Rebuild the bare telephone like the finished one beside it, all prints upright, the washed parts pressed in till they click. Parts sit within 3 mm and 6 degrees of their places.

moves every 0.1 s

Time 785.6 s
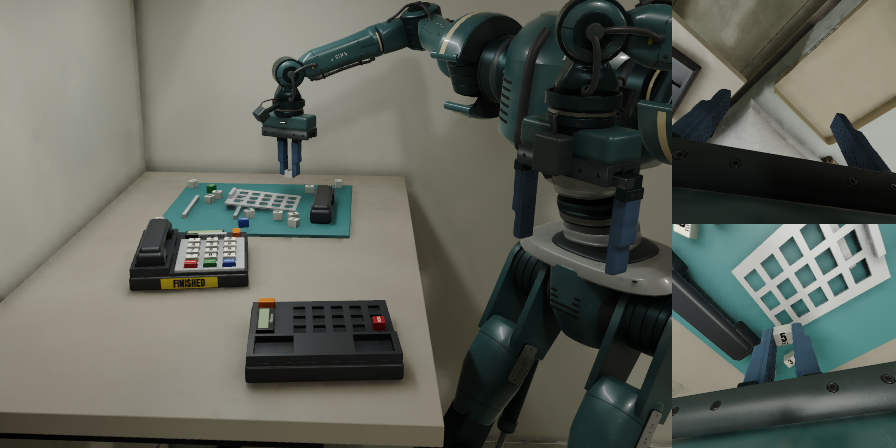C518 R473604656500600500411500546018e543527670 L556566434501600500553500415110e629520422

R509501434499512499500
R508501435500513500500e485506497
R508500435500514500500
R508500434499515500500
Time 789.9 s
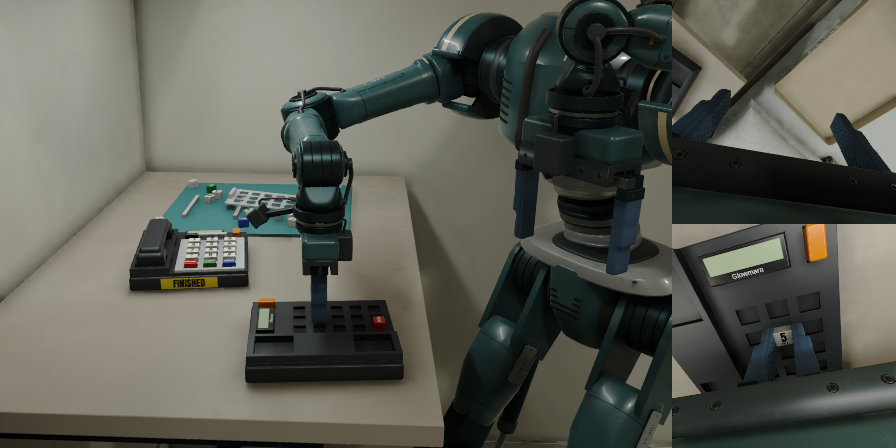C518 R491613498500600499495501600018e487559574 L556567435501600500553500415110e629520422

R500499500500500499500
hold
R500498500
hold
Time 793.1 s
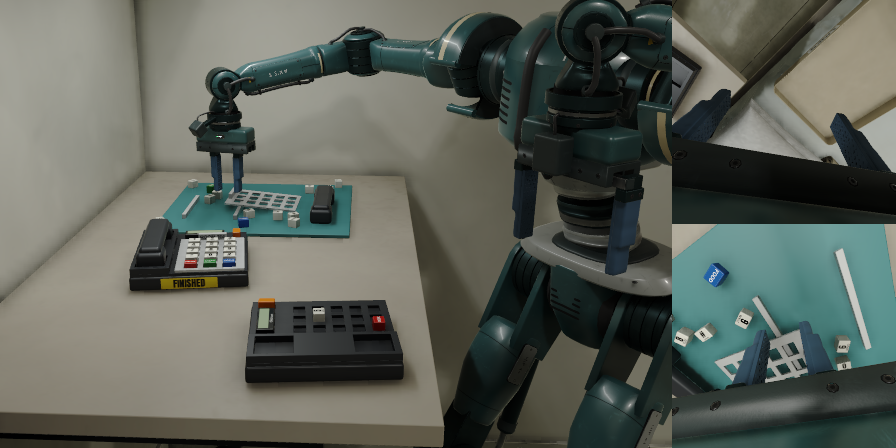C518 R441607639500600499404501528033e513539657 L556566434501600500553500415110e629520422

R477501560500489500500
R479505555500492500500
R482509546501494500500e482507485
R488512531
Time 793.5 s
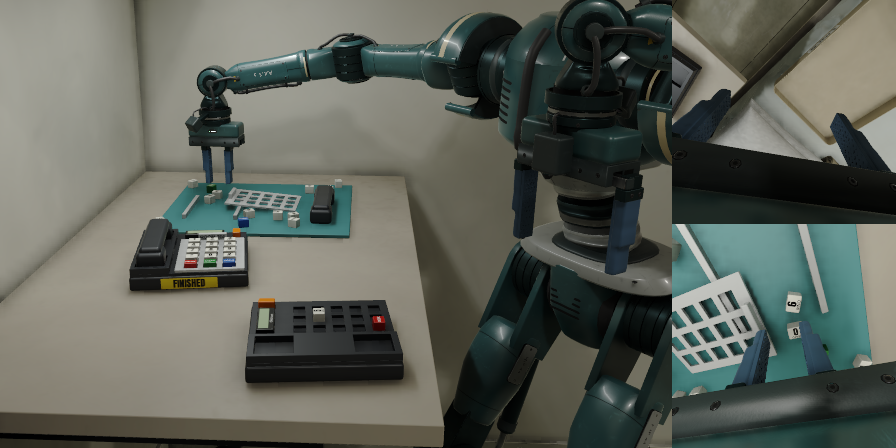C518 R434609659501600498402501519033e507542653 L556566434501600500553500415110e629520422

R492512517
R497510507
hold
hold
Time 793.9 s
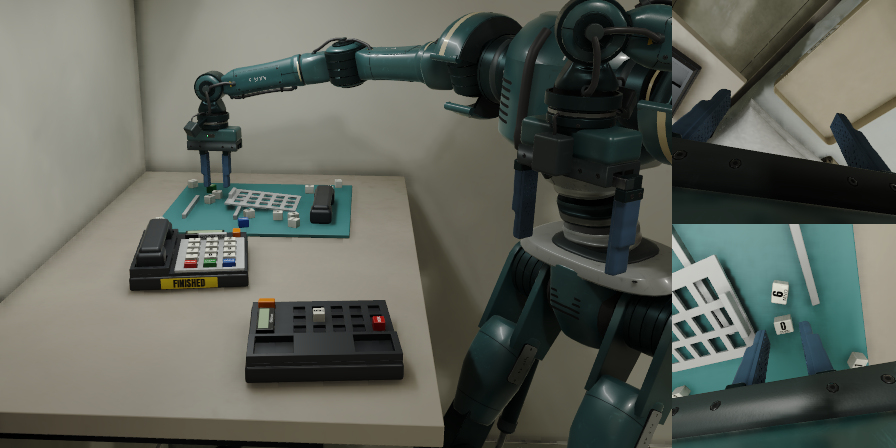C518 R432613664501600499402501518033e504544650 L556566434501600500553500415110e629520422

hold
R500507499
R499514499
R500514499
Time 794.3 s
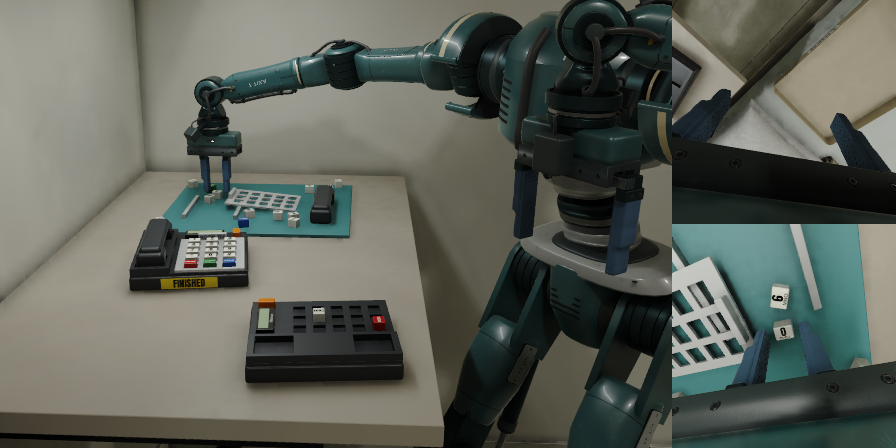C518 R432616664501600499402501518033e503545649 L556566434501600500553500415110e629520422

R500509499
hold
R500501500
hold
R500500500500500500466
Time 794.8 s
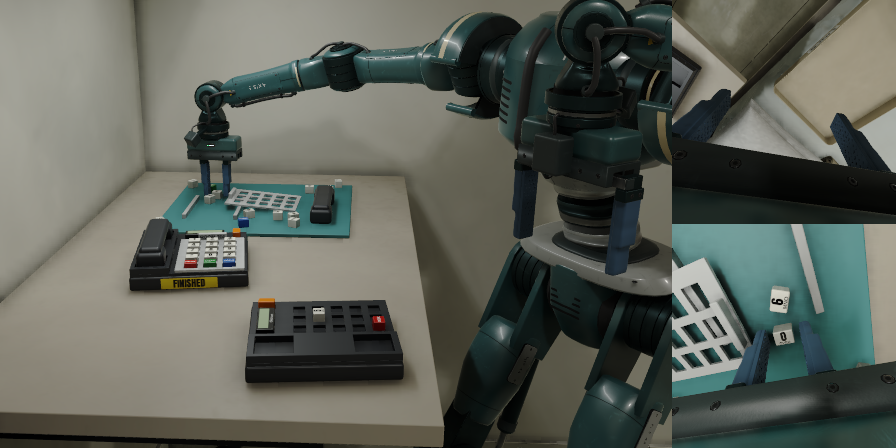C518 R432618663501600499402501518033e503546649 L556566434501600500553500415110e629520422

hold
hold
hold
hold
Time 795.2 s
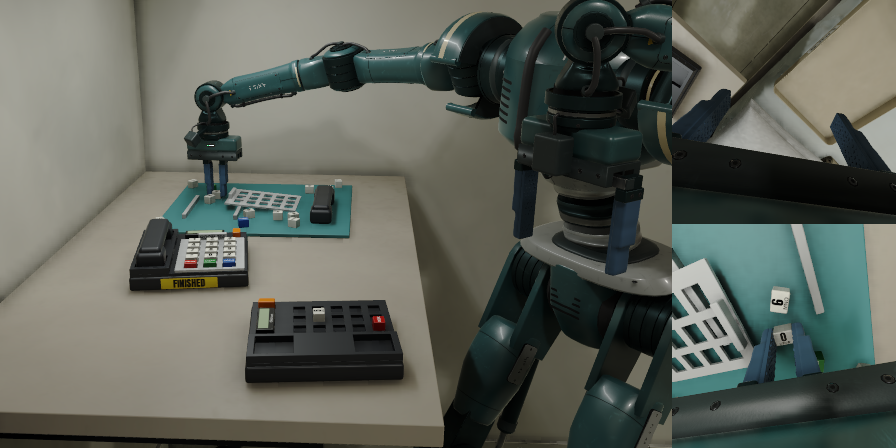C518 R432618663501600499402501518019e503546649 L556566434501600500553500415110e629520422

hold
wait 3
R499483500
R500467497500501500500
R508467484500503500500
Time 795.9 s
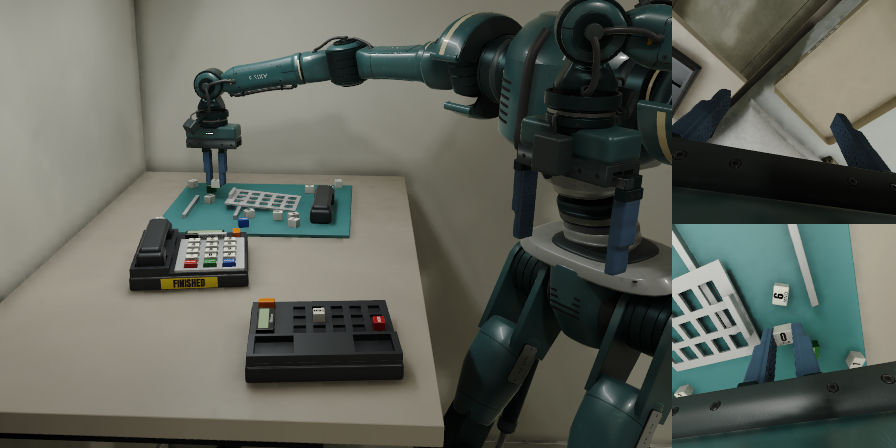C518 R432611663500600499402501518018e504543650 L556566434501600500553500415110e629520422

R515479468500506500500
R521490455500508500500
R524496447499510500500
R527499442499511500500
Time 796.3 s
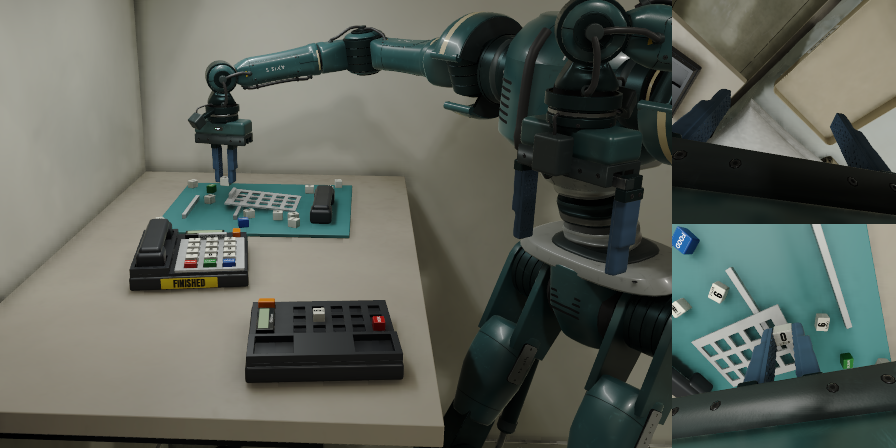C518 R441605643500600499405500530018e513539658 L556566434501600500553500415110e629520422

R527500442499513499500
R527501442499514499500
R526501442500515499500
R526501442500515500500
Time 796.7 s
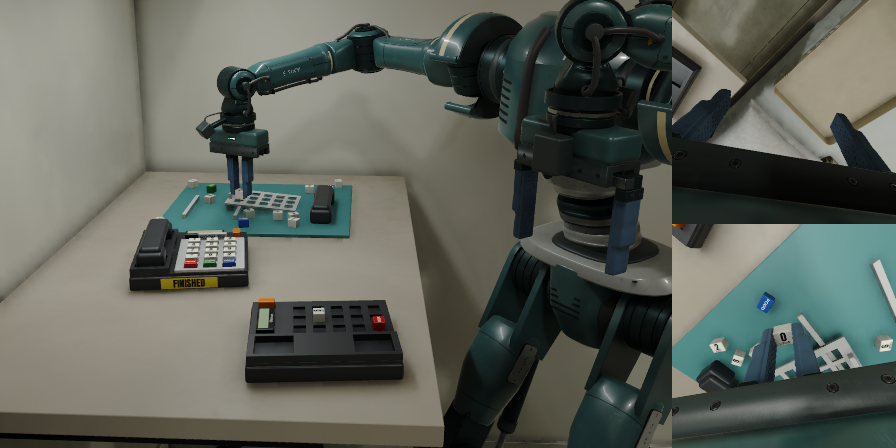C518 R451605619500600500413500549018e515538659 L556566434501600500553500415110e629520422

R526501442500516500500
R526501443499517500500
R526500443499518499500
R526500442500518499500
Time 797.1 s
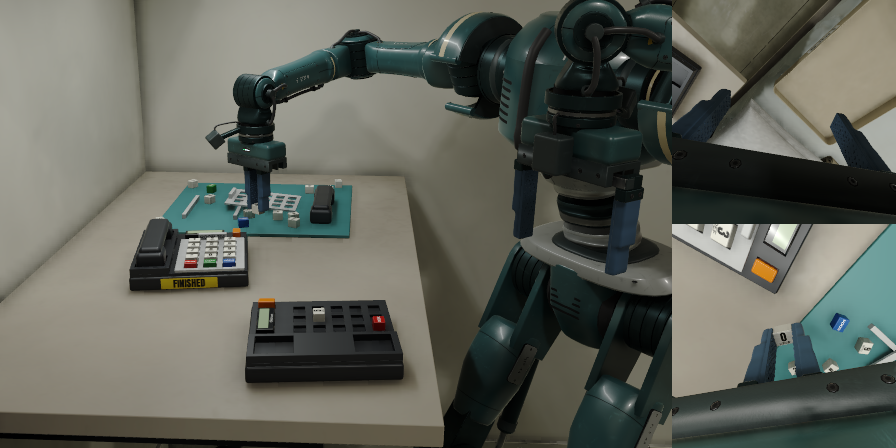C518 R462605595500600499427501568018e510541655 L556566434501600500553500415110e629520422

R526500443500518500500e476509478
R526500443500518500500
R526499443500518500500
R526500443500517500500
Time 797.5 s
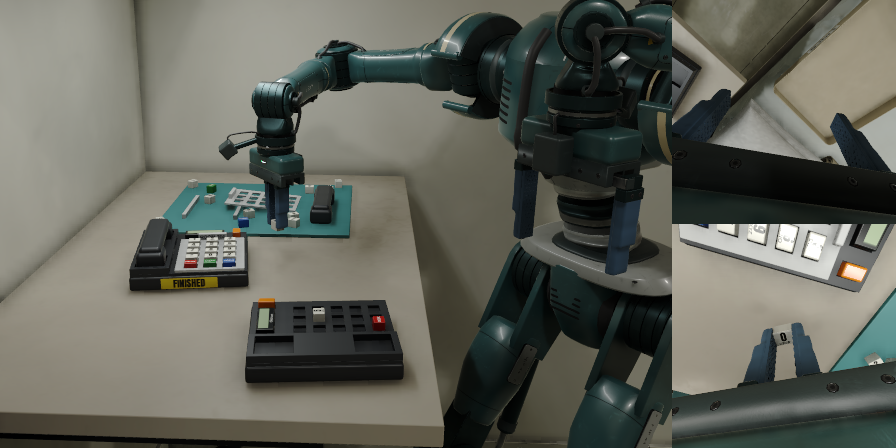C518 R473605571500600499446500584018e499545644 L556566434501600500553500415110e629520422

R525501443500517500500
R526500443500517500500
R526500443500517500500e477511451
R526500443499516500500e480508446
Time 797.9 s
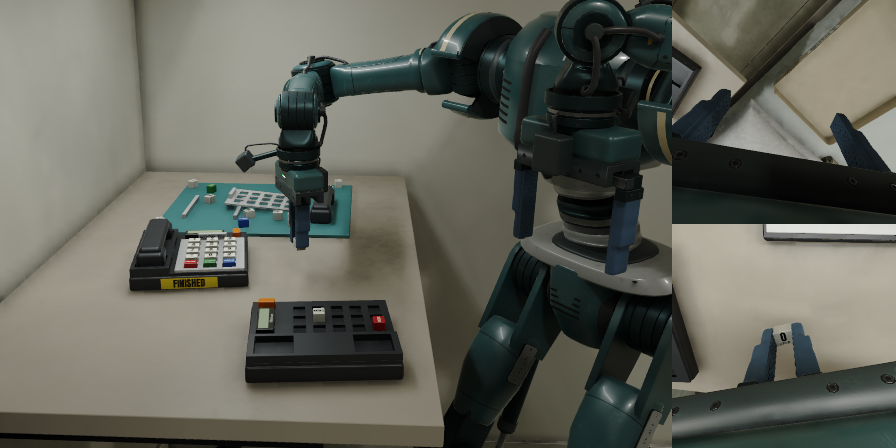C518 R484605547500600499468501595018e488551625 L556566434501600500553500415110e629520422

R525500443499515500500
R525500444500513500500
R526500443500512500500
R526501443500511500500
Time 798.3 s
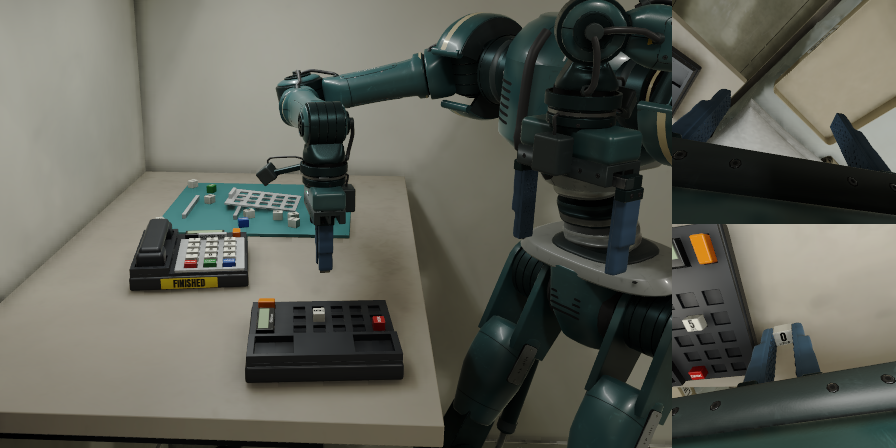C518 R494605523500600499486501599018e483555601 L556566434501600500553500415110e629520422

R525501444499509500500
R523502449499506500500
R520504456499504500500
R515507468
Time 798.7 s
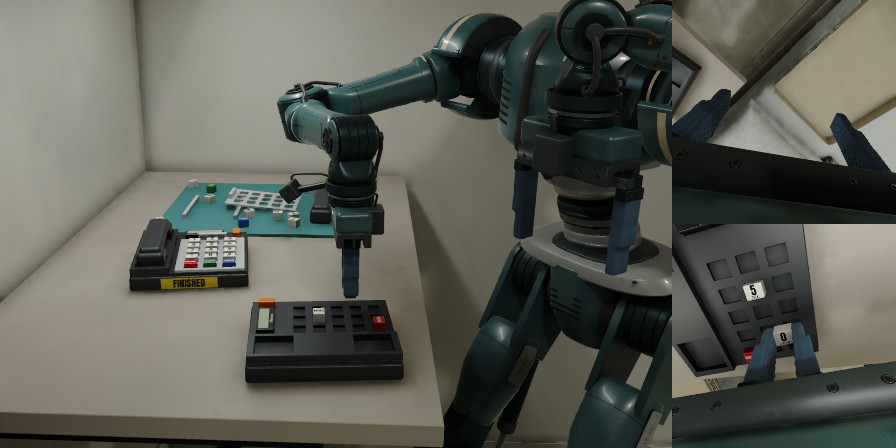C518 R502606504500600499494501600018e485557578 L556566434501600500553500415110e629520422

R509508480
R504506491
R501502497500500500500
hold
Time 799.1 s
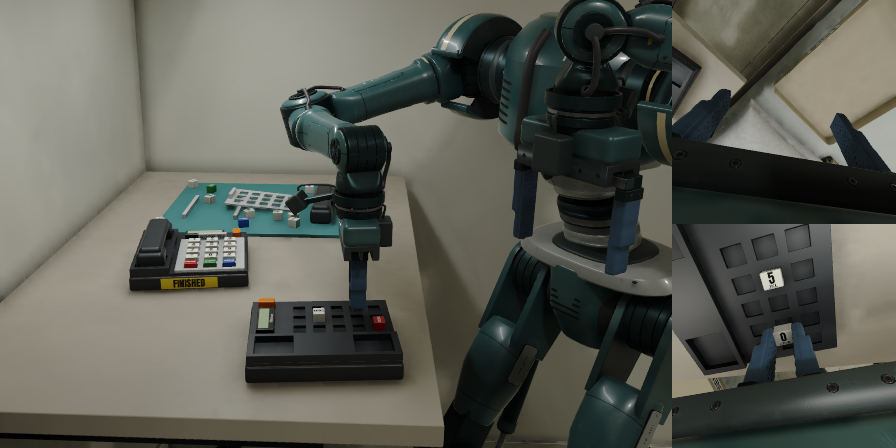C518 R505608499500600499495501600018e487558572 L556566434501600500553500415110e629520422

hold
hold
hold
R500500501
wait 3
R500505500
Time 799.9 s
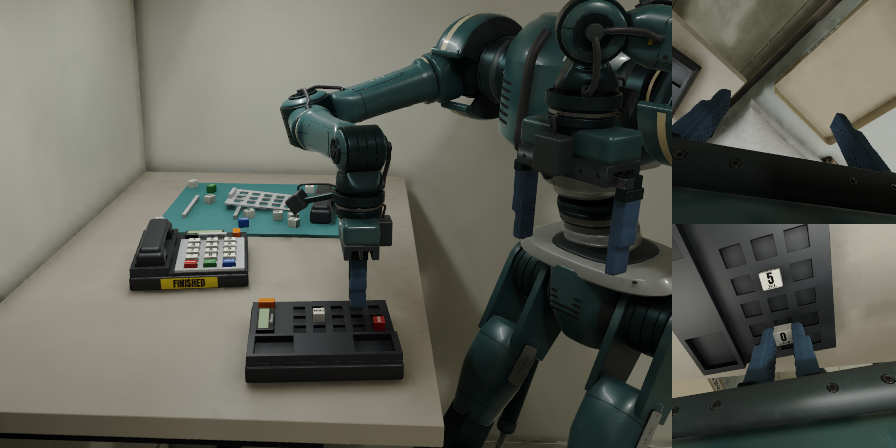C518 R505608499500600499495501600018e487558572 L556566434501600500553500415110e629520422

R500511500
R500512501
R500510500
R500511500
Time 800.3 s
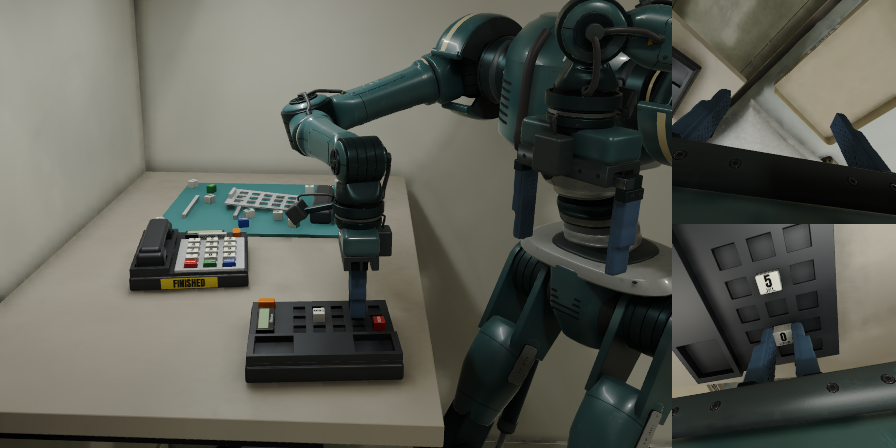C518 R505612499500600499495501600018e487560573 L556566434501600500553500415110e629520422

R500513500
R500513501
R500514501
hold
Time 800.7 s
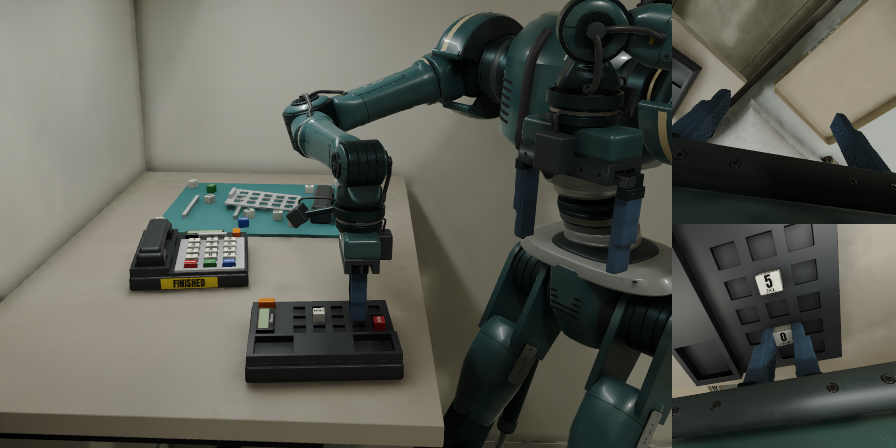C518 R505613499500600498494502600018e487561573 L556566435501600500553500415110e629520422

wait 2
R500507501
R500500501
R500499501
hold
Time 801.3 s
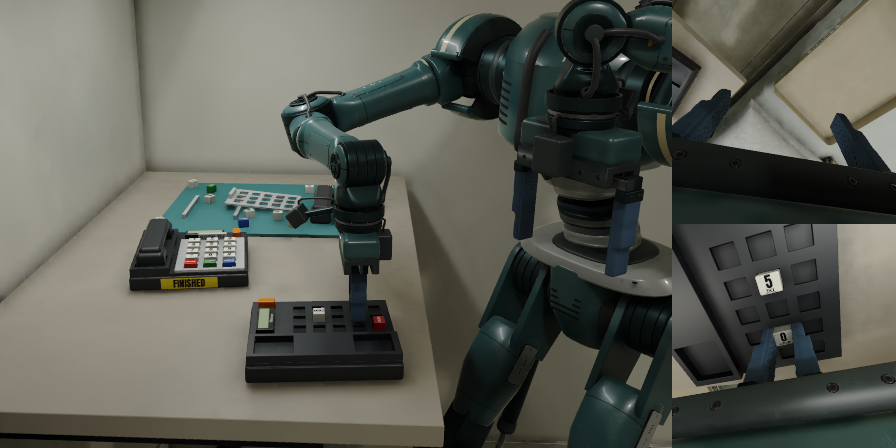C518 R505613499500600499495501600018e487561573 L556567434501600500553500415110e629520422

hold
hold
R500499501500500500510
R500499501500500500505
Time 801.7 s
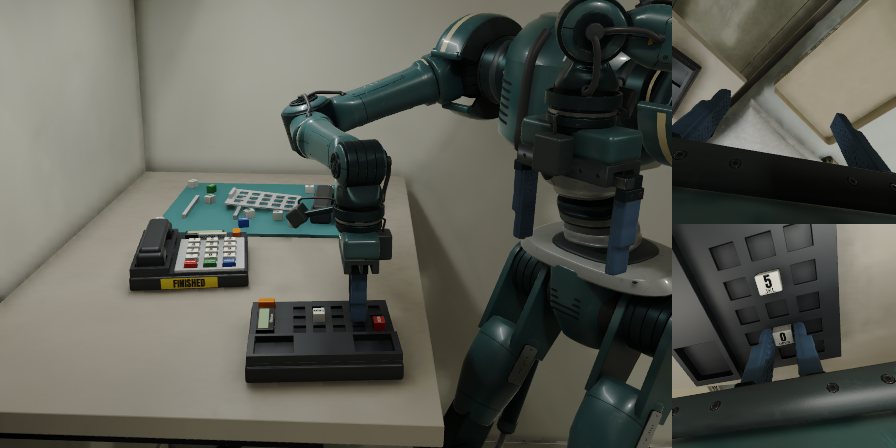C518 R505613499500600499495501600022e487561573 L556566434501600500553500415110e629520422

hold
hold
R500498499
R500489499
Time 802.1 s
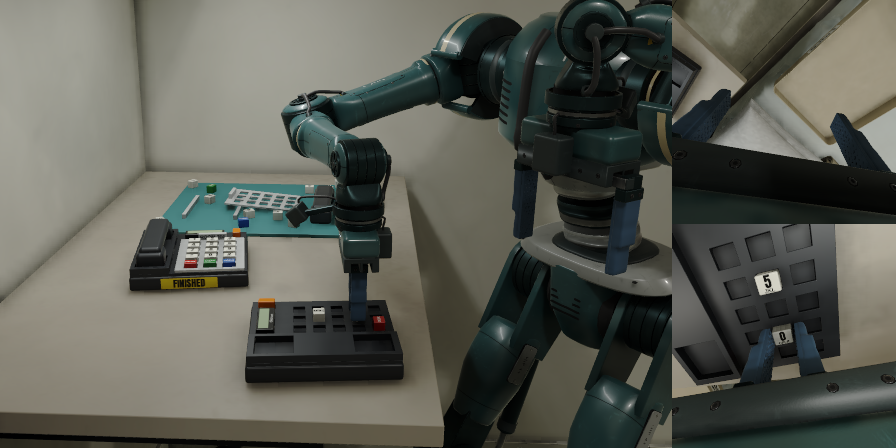C518 R505612499500600499495501600023e487560573 L556566434501600500553500415110e629520422

R499481503500499500510
R495483519500496500500
R490491539500493500500
R486498554500490500500
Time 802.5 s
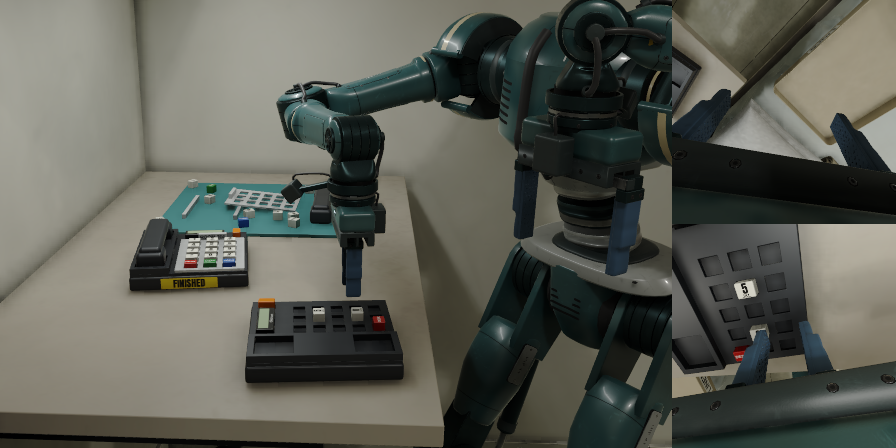C518 R502607510500600498488502599033e484557581 L556567434501600500553500415110e629520422

R485500561500487500500
R484500564501485500500
R484500564501483500500
R484500564500482499500
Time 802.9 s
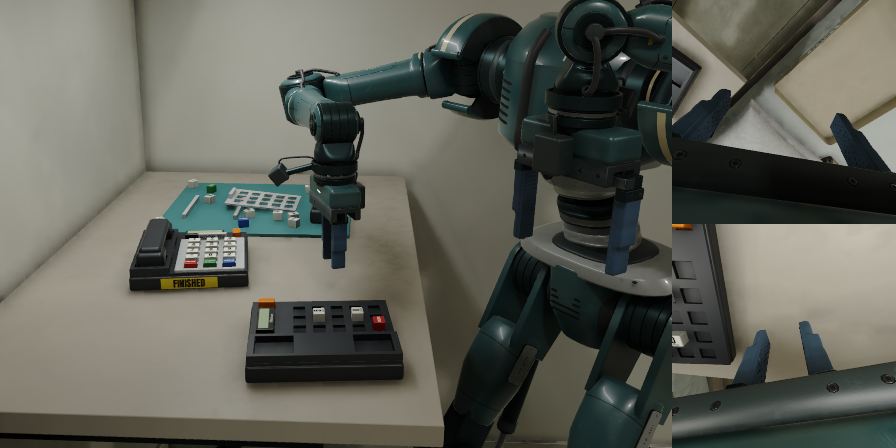C518 R496607533500600499469501595033e484555608 L556566434501600500553500415110e629520422

R484500565500481499500
R483500565501481500500e523482567
R483500564501481500500e529480564
R484500564500481500500e536480560
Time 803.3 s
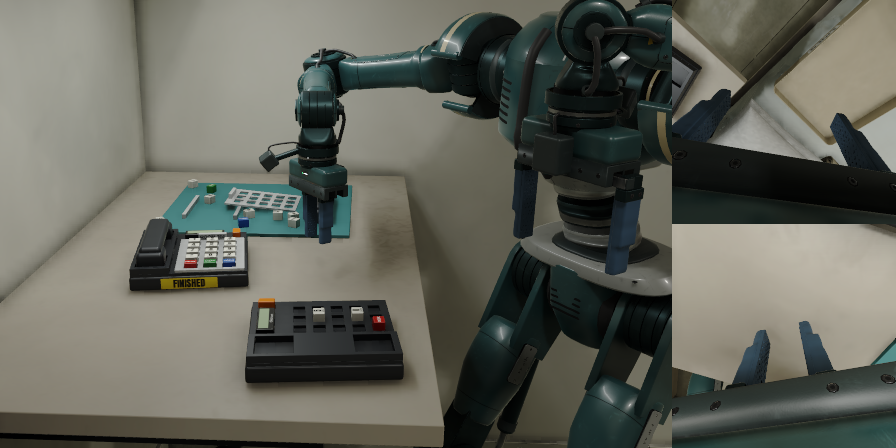C518 R489607563500600499441501581033e493548636 L556566434501600500553500415110e629520422

R484500564500481500500
R484500564500481500500
R484500564500482500500
R483500565500484500500
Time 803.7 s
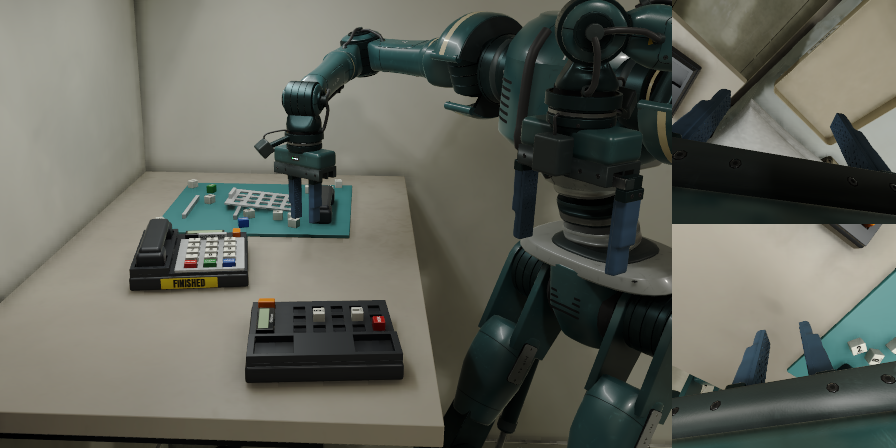C518 R483607590500600498422501563033e512540657 L556567434501600500553500415110e629520422

R483501563501485500500
R485503558501487500500e534488520
R488506548500490500500e527490513
R492511531e515495507
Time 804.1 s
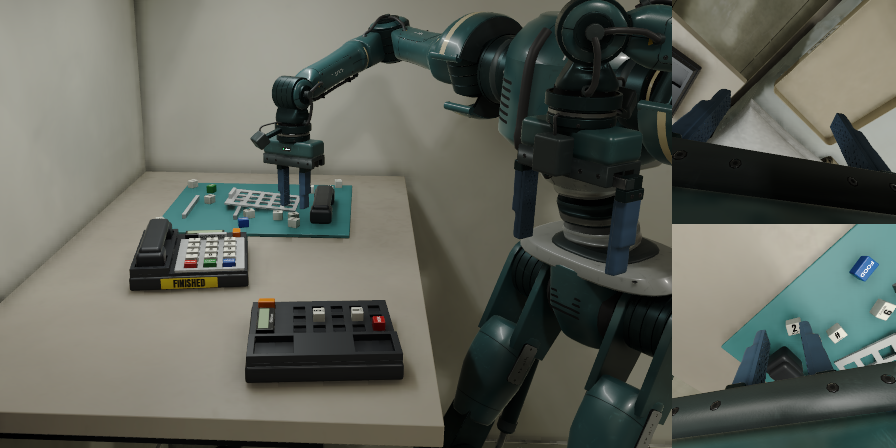C518 R477608613500600498413501550033e526533665 L556567434501600500553500415110e629520422

R497515516501498500500
R498510505
hold
R500500500
hold
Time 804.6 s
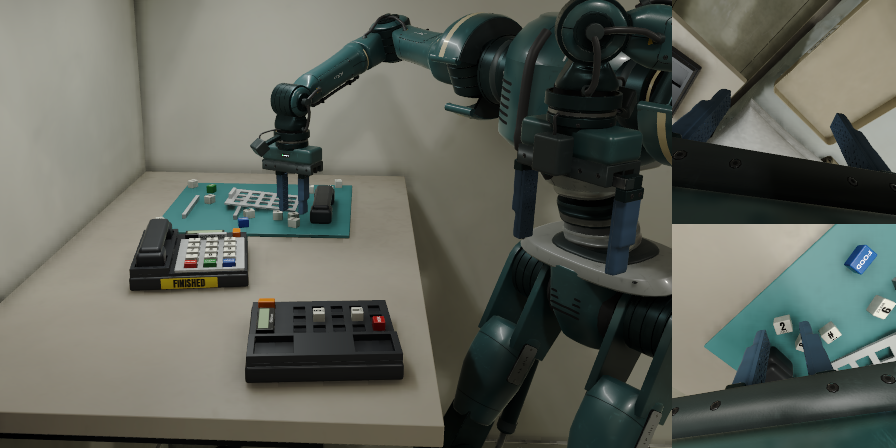C518 R476612615500600499413501549033e527533666 L556566434501600500553500415110e629520422

R500502500
R500509500500499500500
R501516500500498500500
R500515500
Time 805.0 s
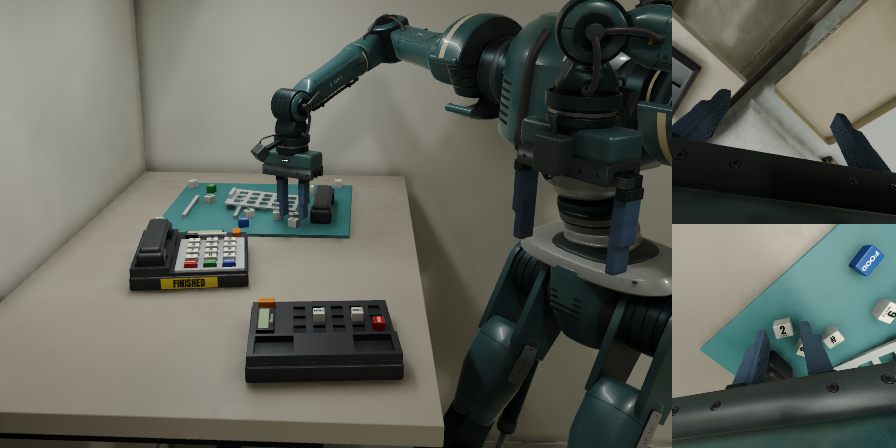C518 R476615615500600499412501548033e526533665 L556566434501600500553500415110e629520422

R500509500
R500504500
hold
hold
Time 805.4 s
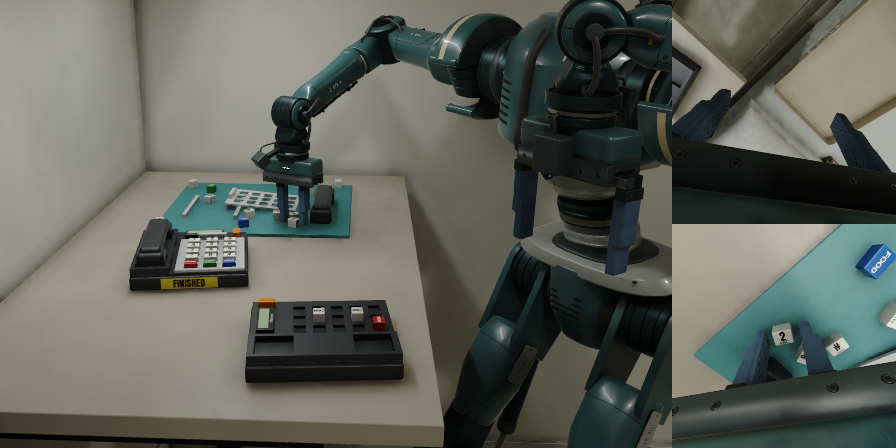C518 R476618615500600499412501548033e525534665 L556566434501600500553500415110e629520422

R500500500500500500466
hold
hold
hold
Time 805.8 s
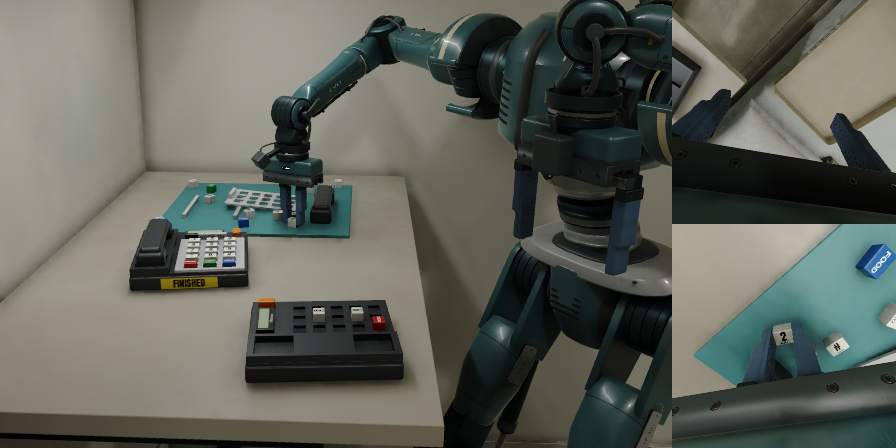C518 R476618615500600499412501548019e525534665 L556566434501600500553500415110e629520422

hold
hold
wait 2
R500478500
R500459496
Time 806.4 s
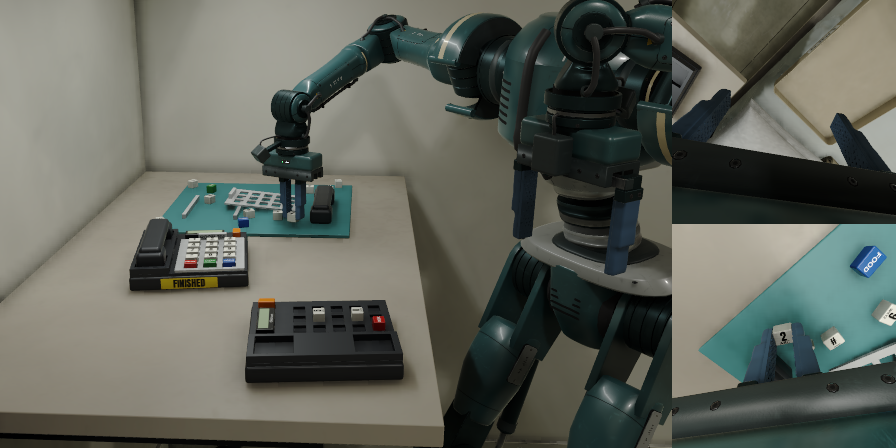C518 R476612615500600499412500548018e526533665 L556566434501600500553500415110e629520422

R502464481500503500500
R503482462500507500500
R503494447500511499500
R504498440500514499500
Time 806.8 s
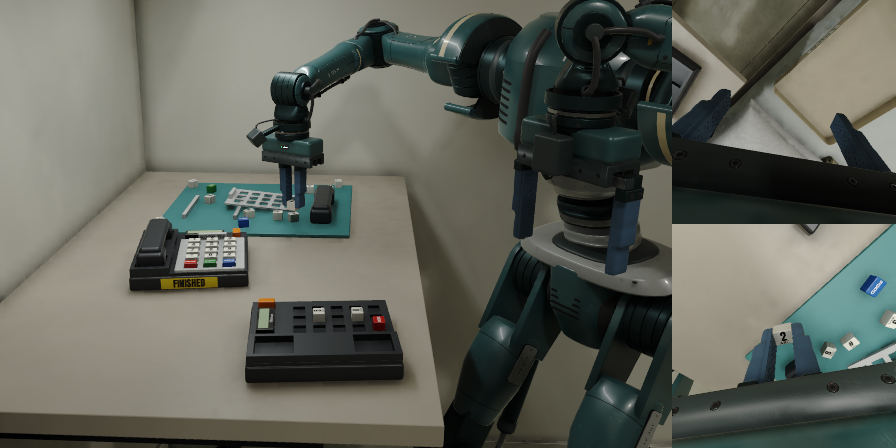C518 R477605599501600499418501558018e520536662 L556566434501600500553500415110e629520422

R506500436500516500500
R506501435500517500500e454519462
R505500436500518500500
R504500436500519501500
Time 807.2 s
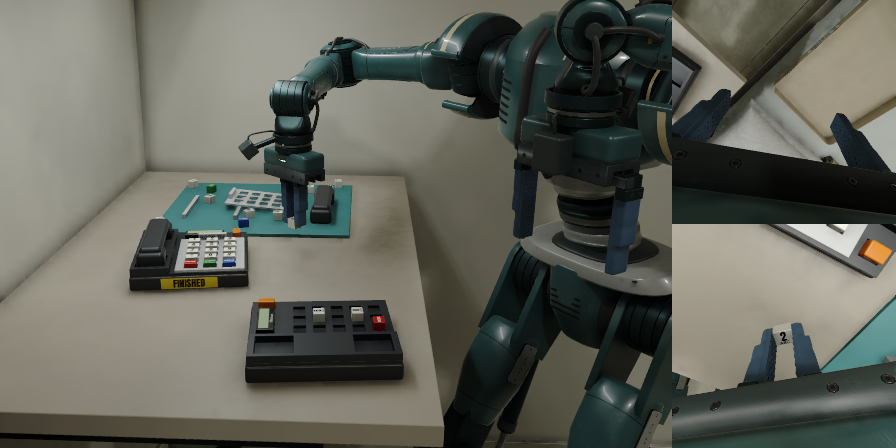C518 R479605571500600499435501576018e501544647 L556566434501600500553500415110e629520422

R505501436500520500500
R505500436500520500500
R505500436500520500500
R505500436500520501500
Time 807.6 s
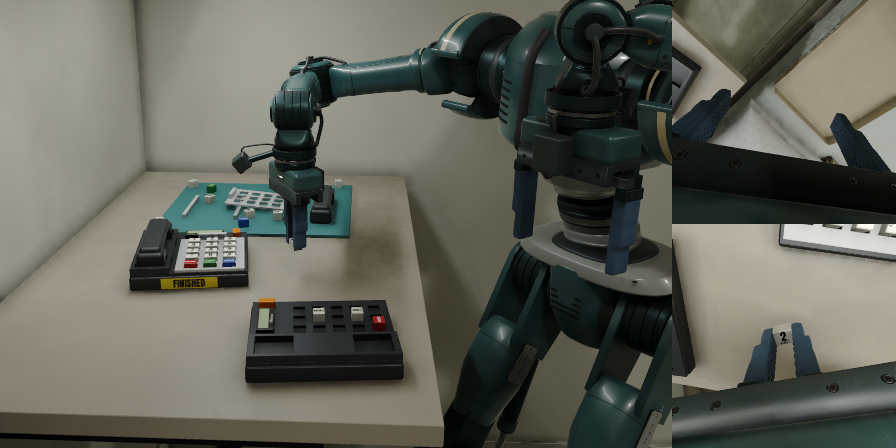C518 R481605545501600499459501591018e487551623 L556566434501600500553500415110e629520422

R505500436500519501500
R505500436499518500500e490506437
R505501435499516500500e495503436
R505501437499514500500e500501438
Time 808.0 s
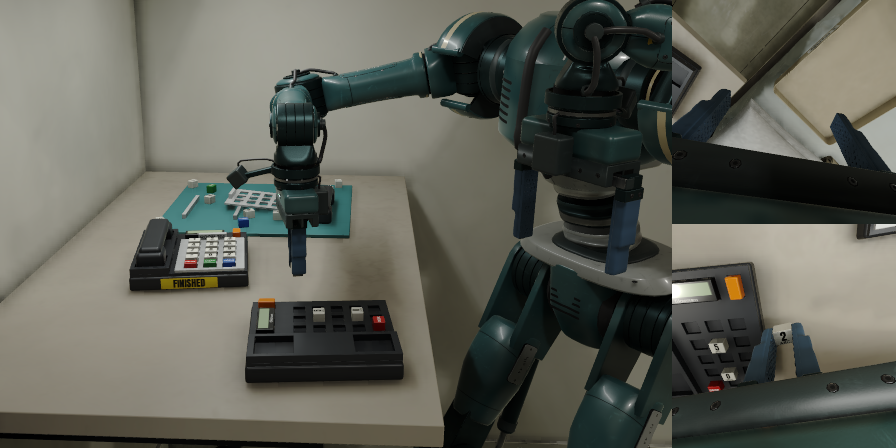C518 R483605517501600499483501599018e482554597 L556567434501600500553500415110e629520422

R505503443500512501500
R504505451500510501500
R502509465
R501510479499502500500
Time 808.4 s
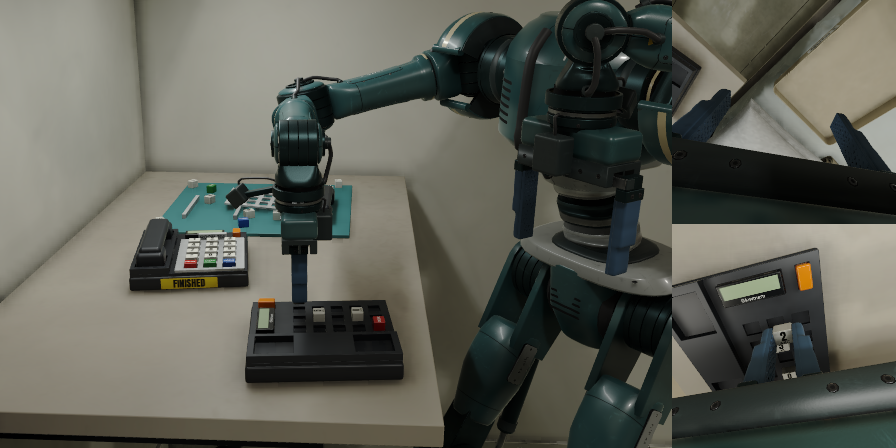C518 R485607500500600500494500600018e485554576 L556567434501600500553500415110e629520422

R500508491
hold
hold
hold
R501505500
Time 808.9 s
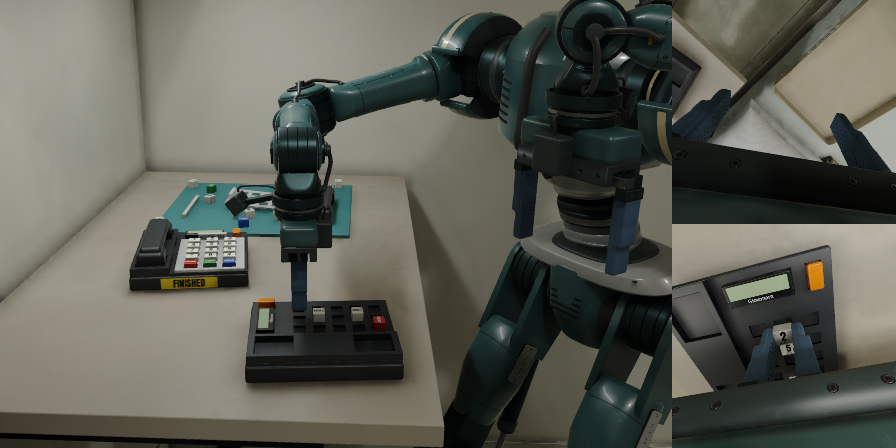C518 R485609498500600499495501600018e486555574 L556566434501600500553500415110e629520422

R501510500
R501512501
R500510500
R500510500
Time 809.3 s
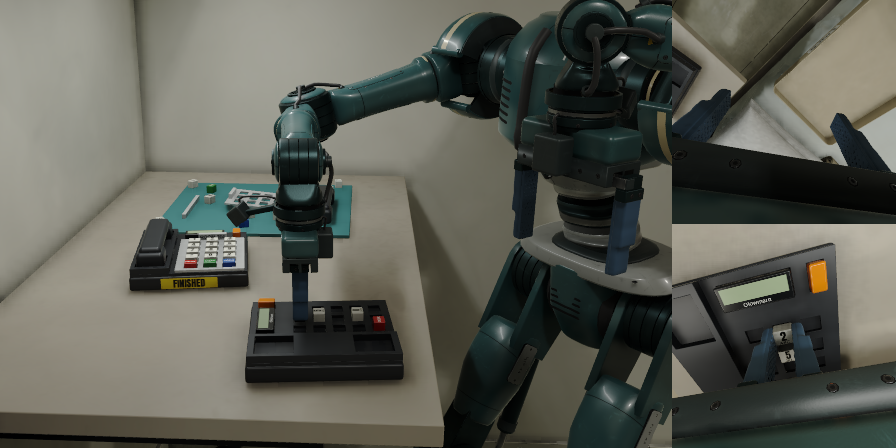C518 R485613498500600499495501600018e486557574 L556566434501600500553500415110e629520422

R500512500
R500513501
R500514501
hold
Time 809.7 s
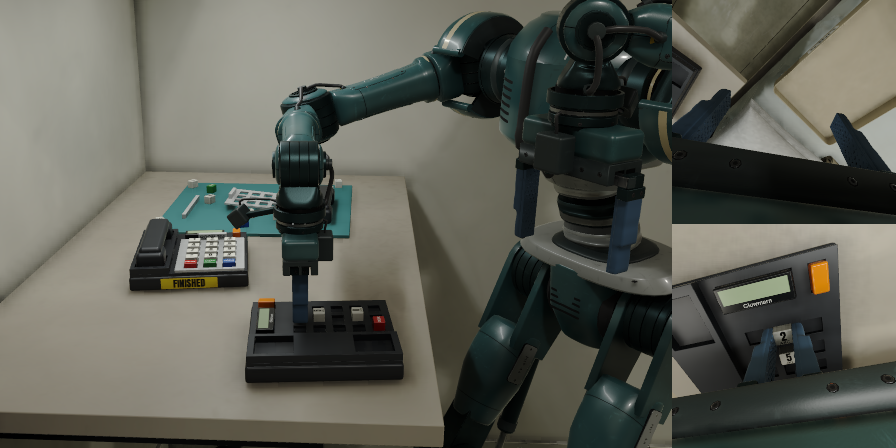C518 R485613498500600499495501600018e486558574 L556566435501600500553500415110e629520422

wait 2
R500507501
R500500501
R500499501
hold
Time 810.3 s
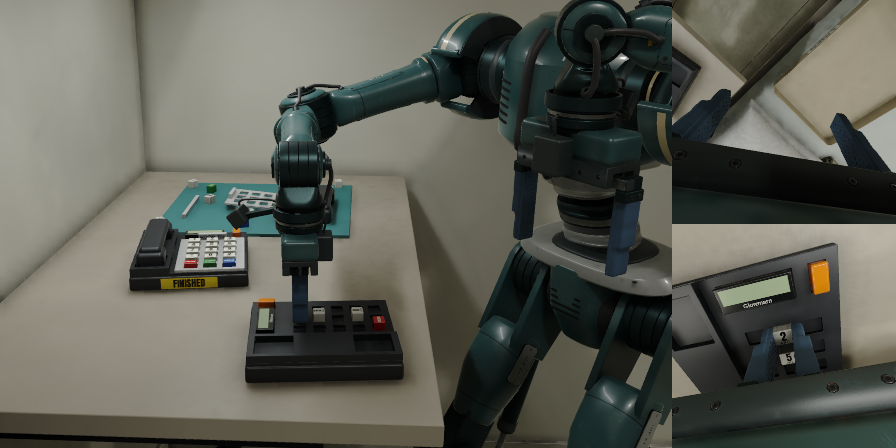C518 R485613498500600499495501600018e486558574 L556567434501600500553500415110e629520422

hold
hold
R500498500500500500510
R500498501500500500505
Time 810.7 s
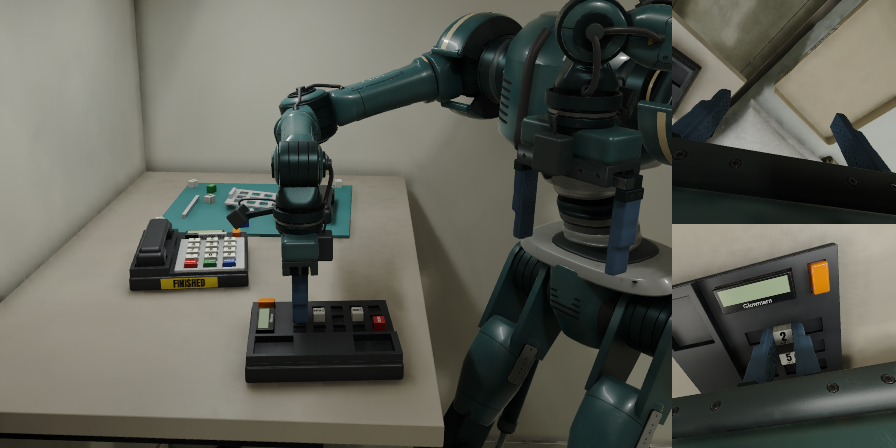C518 R485613498500600499495501600019e486558574 L556566434501600500553500415110e629520422

hold
R500500500
R500499499
R500490499
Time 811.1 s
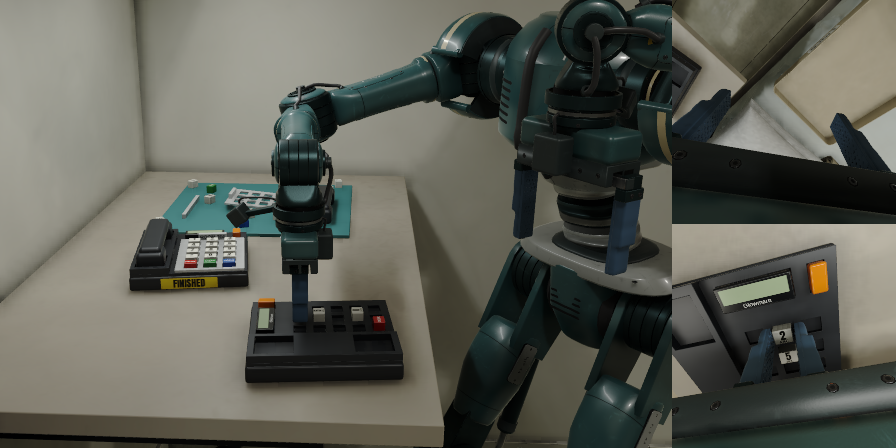C518 R485612498500600499495501600023e486557574 L556566434501600500553500415110e629520422

R500481503500499500510
R499483519500494500500
R497492538500488500500
R495498553500482500500
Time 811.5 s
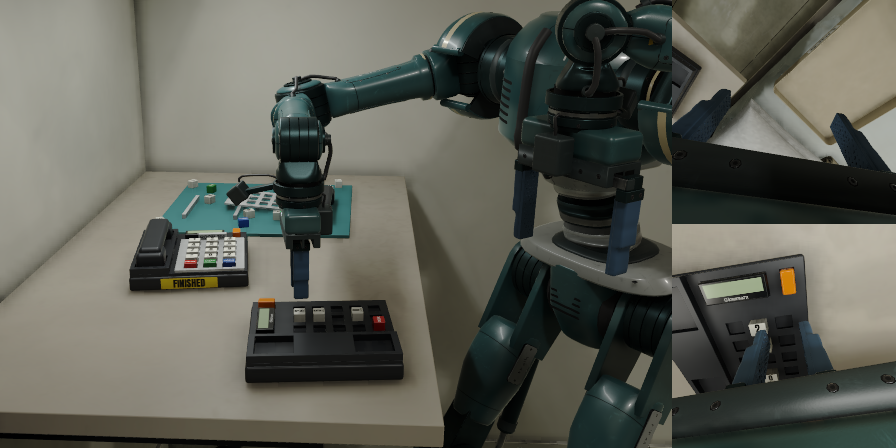C518 R485607505500600499486501599033e484555582 L556567434501600500553500415110e629520422

R495499561500478500500
R495500563500474500500
R495500563500471499500
R495500563501469499500
